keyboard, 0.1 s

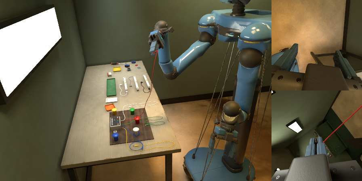R 68 326 1061, -29 38 -88, 43 87 23, 7. L 361 767 763, -25 91 -33, -97 -24 6, 94. Base. Camera 1706, -3 46 89, 100 7 0

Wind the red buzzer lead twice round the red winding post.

R> d5 f24 s2 i1 l1 x7
